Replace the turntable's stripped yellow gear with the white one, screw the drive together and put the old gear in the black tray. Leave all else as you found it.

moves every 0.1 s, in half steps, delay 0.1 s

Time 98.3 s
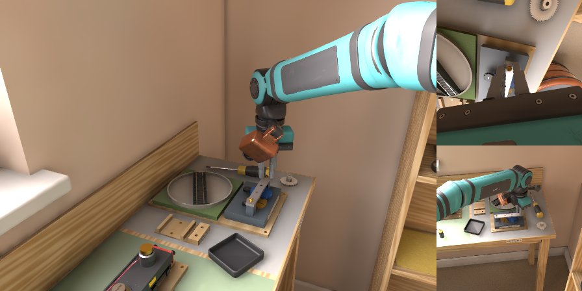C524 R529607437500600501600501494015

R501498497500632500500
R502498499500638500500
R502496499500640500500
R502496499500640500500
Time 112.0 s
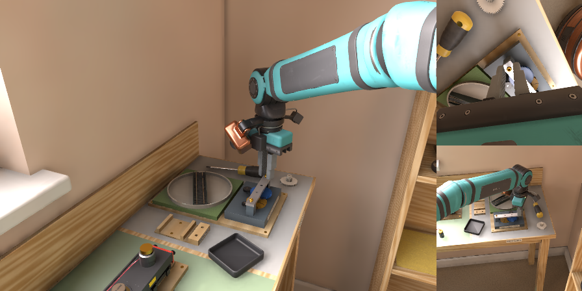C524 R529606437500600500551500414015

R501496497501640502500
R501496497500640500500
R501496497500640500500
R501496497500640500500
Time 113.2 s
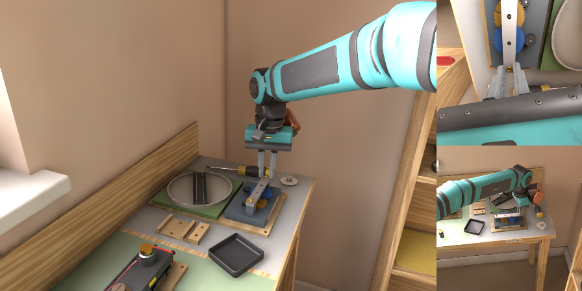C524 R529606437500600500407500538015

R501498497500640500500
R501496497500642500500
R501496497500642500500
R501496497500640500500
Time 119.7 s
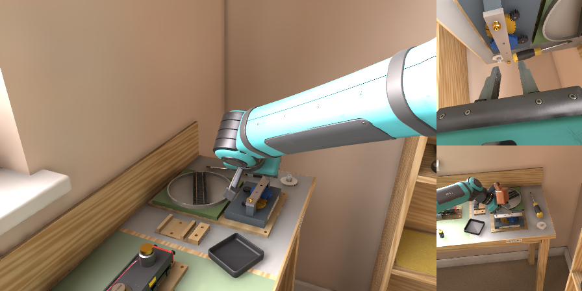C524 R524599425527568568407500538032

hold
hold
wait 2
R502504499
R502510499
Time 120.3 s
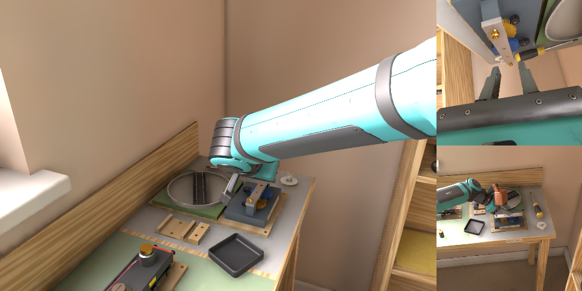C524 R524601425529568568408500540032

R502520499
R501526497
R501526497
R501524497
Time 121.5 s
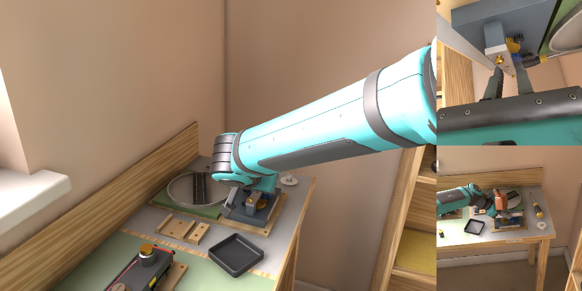C524 R524608425529568568408500540019

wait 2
R502496499
R502492499
R502490499
R501486497
R501486497
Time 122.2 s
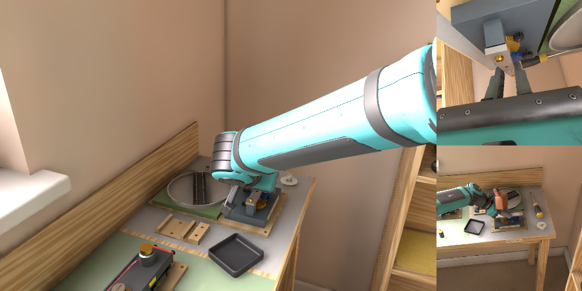C524 R524607425529568568408500540019

R501488497
R501490497
R501492497
hold
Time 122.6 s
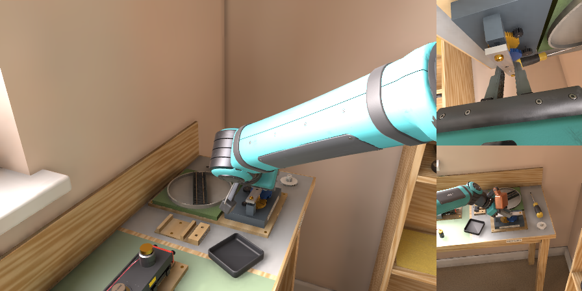C524 R524606425529568568408500540019

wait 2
R501492497
R499486498500498500500
R496476497500496500500
R491470495500490500500
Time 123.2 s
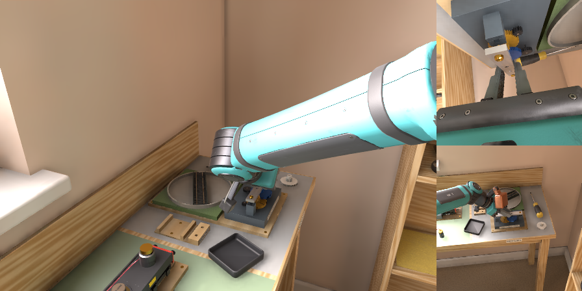C524 R524604425529568568408500539019

R478474491500476500500
R462482485500462500500
R448490478500448500500
R440496476501440502500
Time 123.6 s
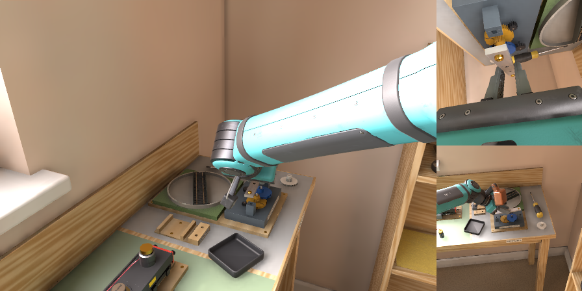C524 R519601424519568571403500525019

R435498471501434502500
R433500472501432502500
R437500470500434500500
R440500471501438502500
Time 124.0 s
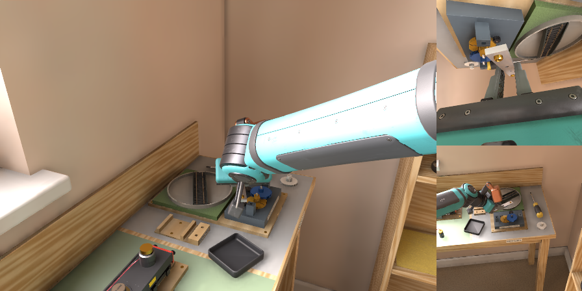C524 R508601419491568573401500488019

R448498474501446502500
R456498477501456502500
R462496480501462502500
R465498483500466500500
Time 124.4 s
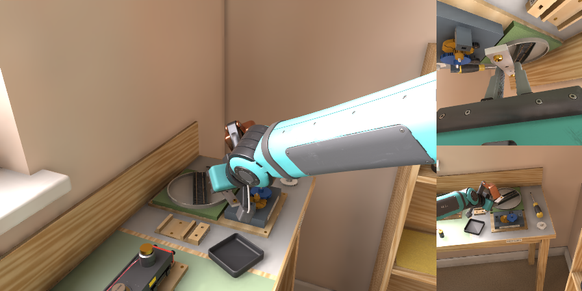C524 R499602415470568567409500458019

R467498482500466500500
R469498481500466500500
R468498480501466502500
R466498481501466502500
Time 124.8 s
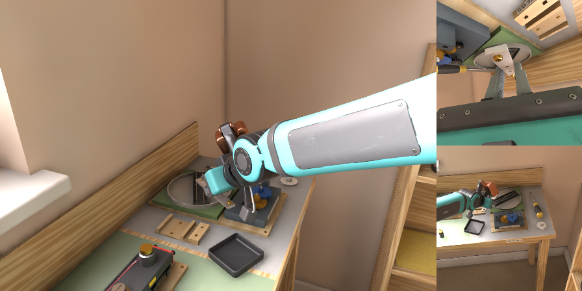C524 R493602412456568558421500439019

R463504478501462502500
R455512475500456500500
R451522472500452500500
R444538471501450502500
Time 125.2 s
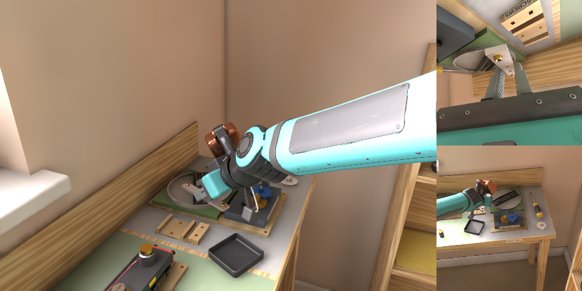C524 R487604409445568548434500425019

R443554469501450502500
R452558474501458502500
R466556481500472500500
R483542488500484500500
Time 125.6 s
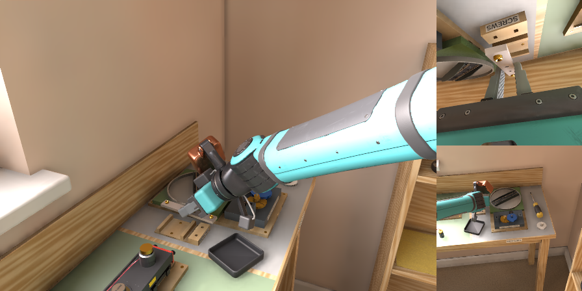C524 R478613405434568532457500410019

R495530494
R501516497
R502510499
hold
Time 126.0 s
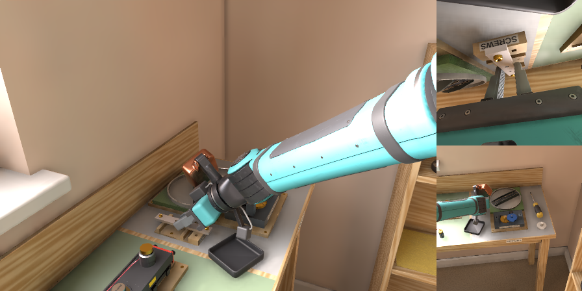C524 R477618404432568529461500408019

R501500497
hold
hold
R501496497500500500512
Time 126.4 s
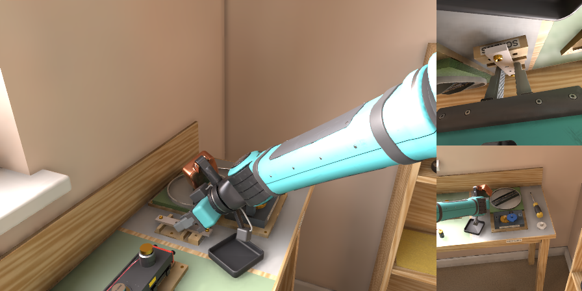C524 R477619404432568529461500408019

hold
hold
R502492499
R502484499500500500491
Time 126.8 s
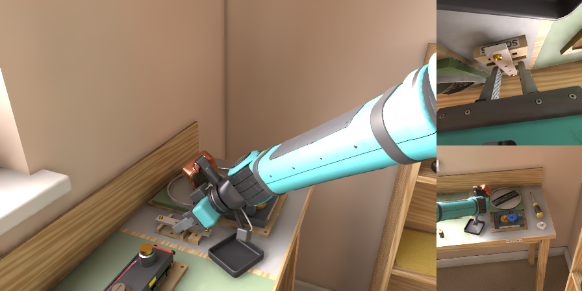C524 R477618404432568529461500408031

R507466501
R516446506
R536432516
R562428528
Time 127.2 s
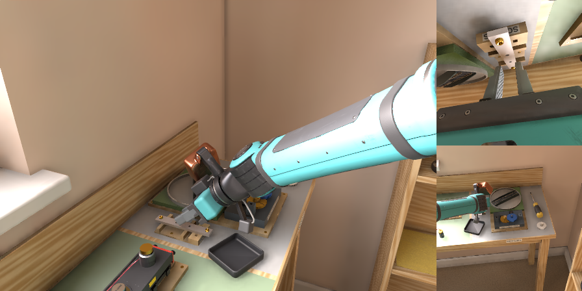C524 R479611405432568529461500408022

R586434541
R604448552501502502500
R616466558
R621478560
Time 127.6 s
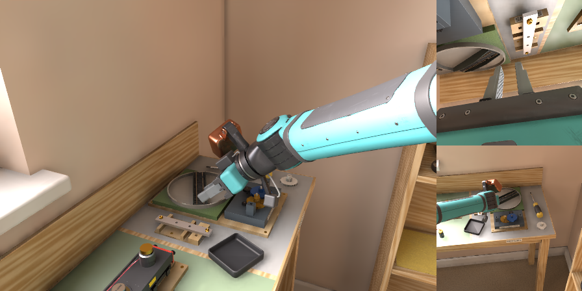C524 R495602413432567529461500408022

R622486562
R621490560
R607496553
R587502543
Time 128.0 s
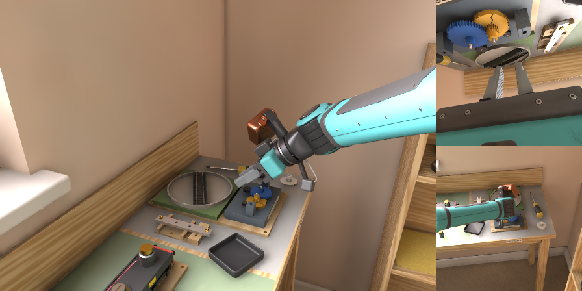C524 R516600424432567529460500408022

R558508528
R531512514
R513508505
hold
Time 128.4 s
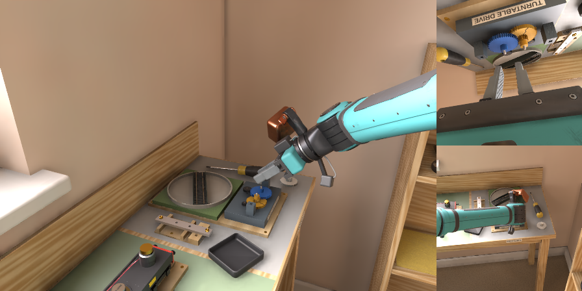C524 R523602428432567529460500408022

hold
hold
R501502497
R501508497
R501518497
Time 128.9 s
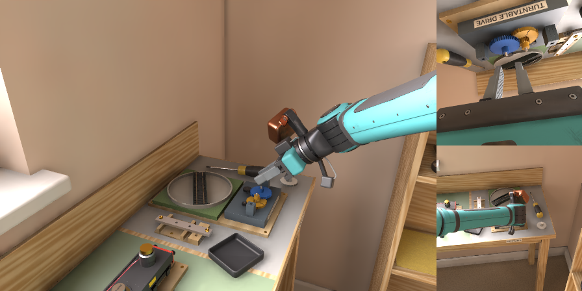C524 R523603428432567529460500408022

R501526497
R501526497
R501522497
R501516497
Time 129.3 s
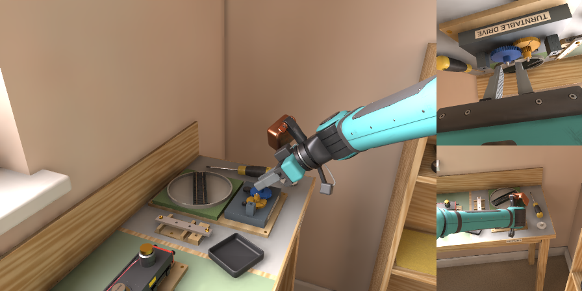C524 R523608428432567529460500408022

R501510497
hold
hold
hold
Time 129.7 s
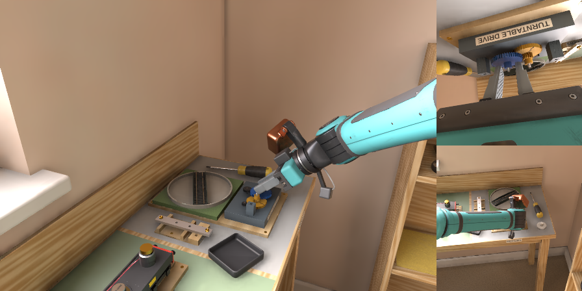C524 R523609428432567529460500408022

R502496499500500500485
hold
hold
hold
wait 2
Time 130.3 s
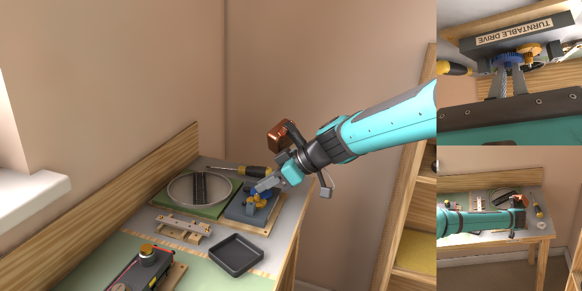C524 R523609428432567529460500408012

R499492498
R499486498
R501476497
R501466497
R501460497
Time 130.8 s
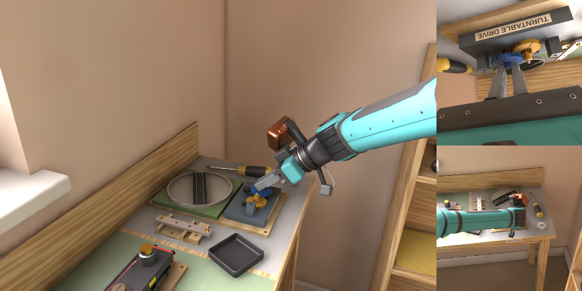C524 R523606428432567529460500408012

R500456500
R496462511
R491472522
R482488542
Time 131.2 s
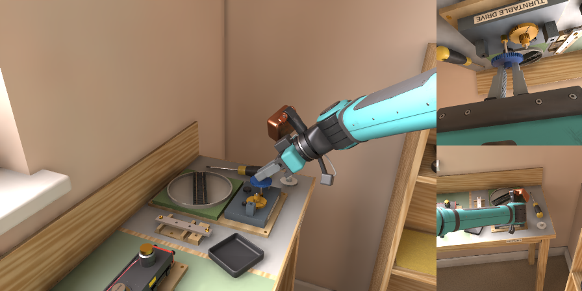C524 R522600430432568529460500408012

R476500556
R475516559
R479526550
R487538533
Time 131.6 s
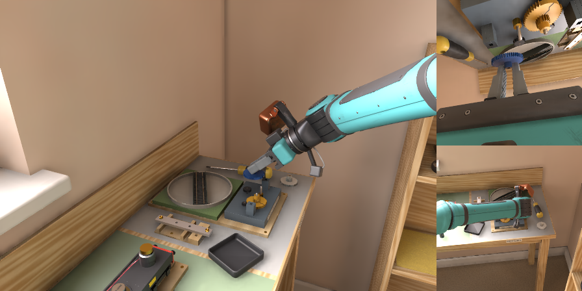C524 R518602439432568529460500408012

R494544516
R497542504
R500534500
R501520497
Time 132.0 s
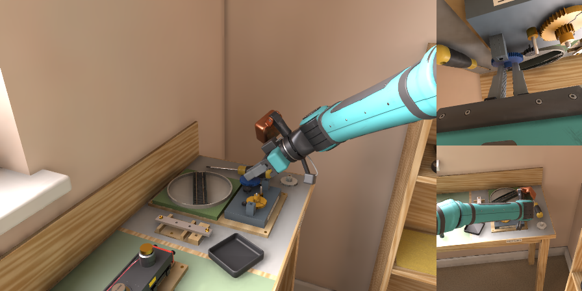C524 R517610441432567529460500408012

R501510497
hold
R501500497
hold
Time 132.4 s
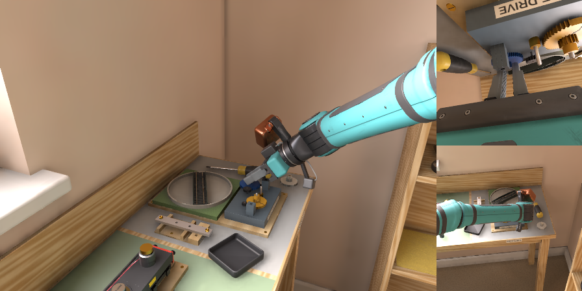C524 R517612441432567529460500408012

hold
hold
R501496497500500500510
hold
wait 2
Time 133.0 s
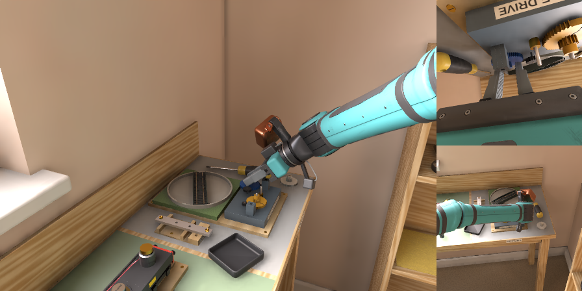C524 R517612441432567529460500408022

R502492499
R502484499
R501470497
R500454491
R502450477
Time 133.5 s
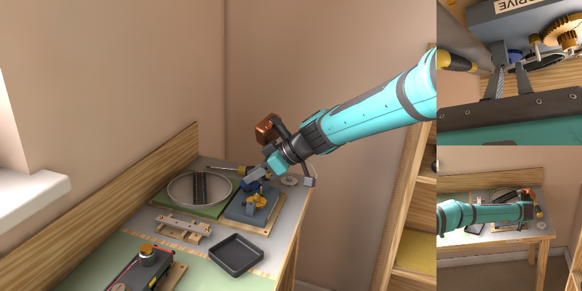C524 R517609441432567529460500408022

R505456455
R509472434501500497500
R510486413500498496500
R511498411
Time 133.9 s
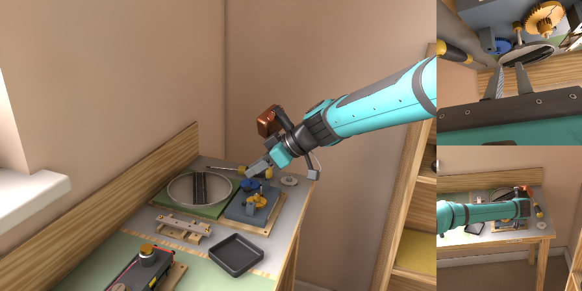C524 R518603434433568529460500408022

R509504421498500496500
R507506441
R503506465
R503506483
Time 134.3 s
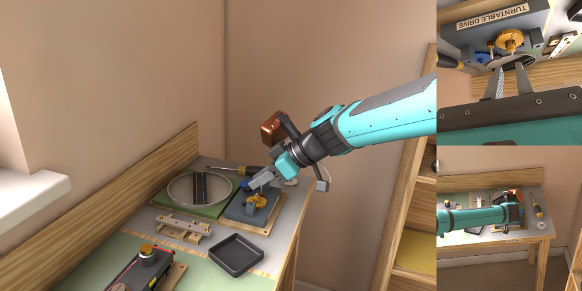C524 R519603421434569529460501408022

hold
hold
hold
R501500497
R501506497
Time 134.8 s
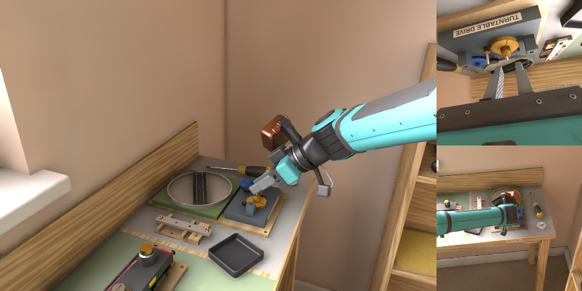C524 R520604420434569529460500408022

R501512497
R501516497
R501516497
R501514497
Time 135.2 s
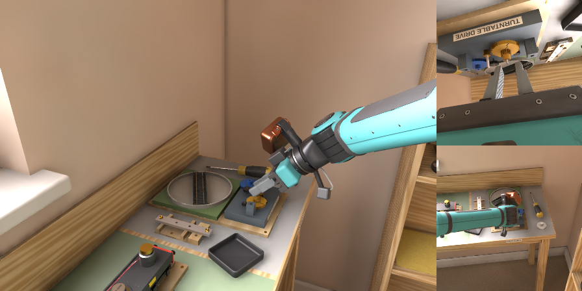C524 R520607420434569529460500408022

R502510499
R502506499
hold
hold
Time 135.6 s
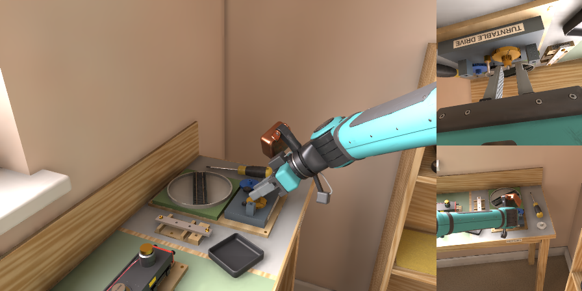C524 R520609420434569529460500408022

R501498497499500498485
hold
hold
hold
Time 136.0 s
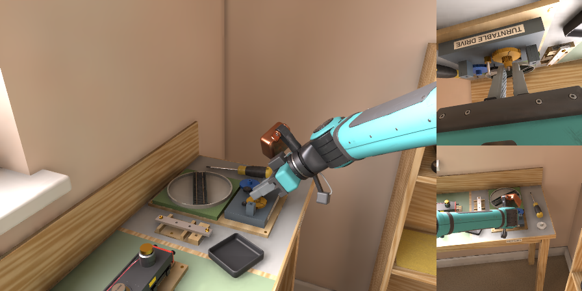C524 R520609420435570528460500408012

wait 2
R501492497
R501486497
R501472497
R501462497
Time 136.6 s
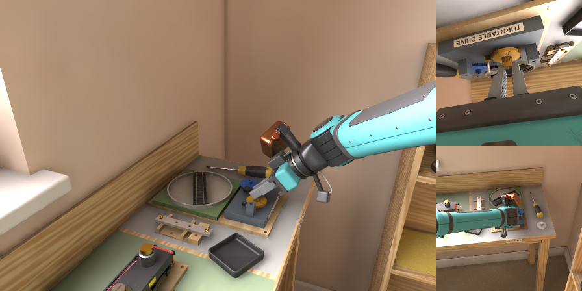C524 R520607420435570528460500408012

R501454497
R500450496
R497452488
R493460477
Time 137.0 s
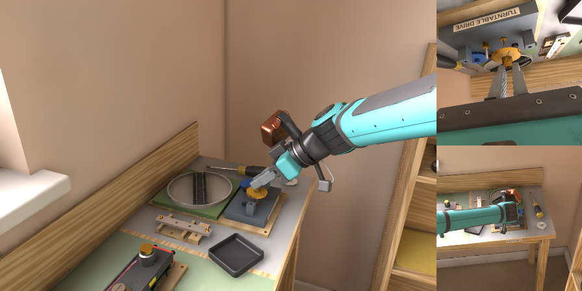C524 R519600420435570528460500408012

R482474449
R472488418
R464504391
R459516380
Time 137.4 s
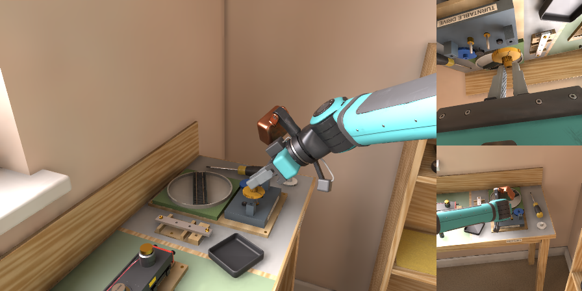C524 R515597408435570529460500408012

R457532377
R459544382499498503500
R467550403
R476550427
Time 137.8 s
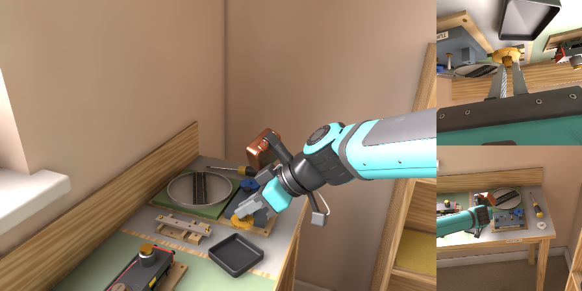C524 R508604389434570528461500408012

R487540458
R494528478
R500514491
hold
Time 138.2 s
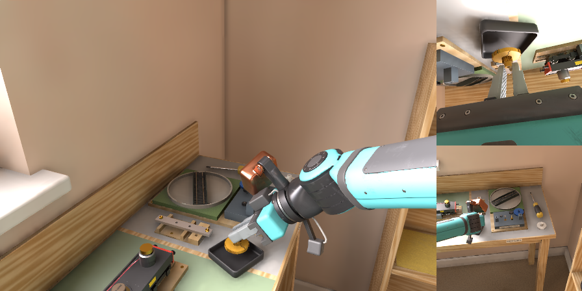C524 R506610383434569528461500408012

hold
hold
R500502500
R500508500
R500516500
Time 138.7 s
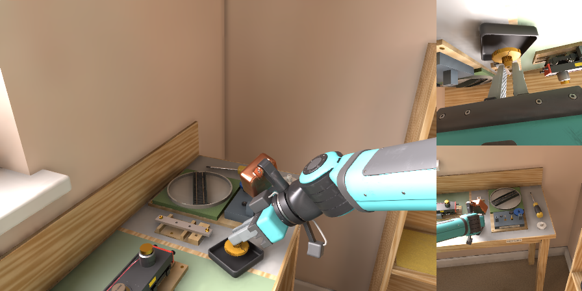C524 R506611383434570528461500408012

R502522499
R502520499
R502516499
R502510499
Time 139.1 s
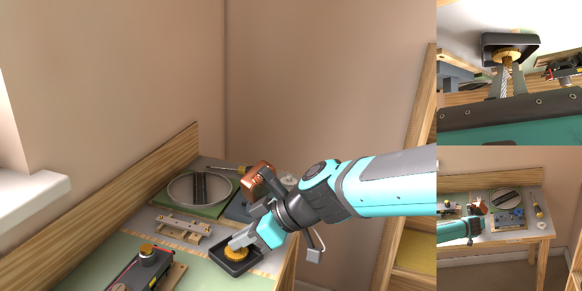C524 R506615383434570528461500408012

R502506499
hold
hold
hold
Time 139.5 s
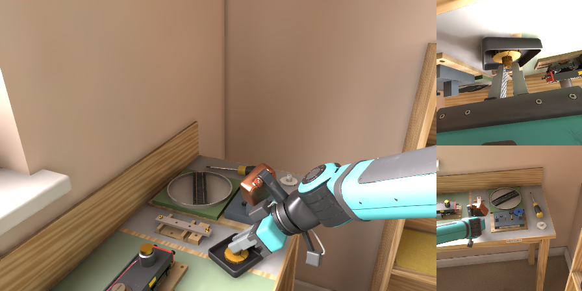C524 R507616383434570528461500408012

R501498497502500499511
hold
hold
hold
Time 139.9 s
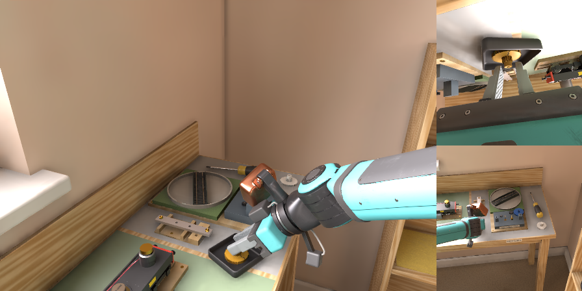C524 R507616383434570528461501408023

hold
R502488499
R502476499
R505458506
R511444519
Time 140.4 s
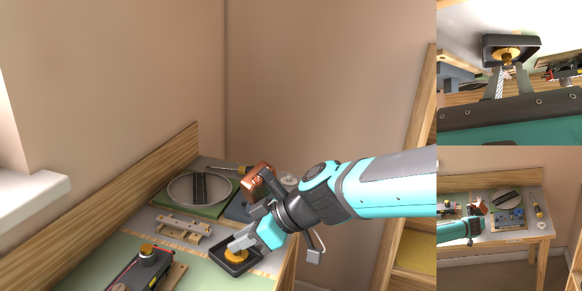C524 R507613384434570528461500408023

R526440545
R542444569
R555458593501500502500
R563470610
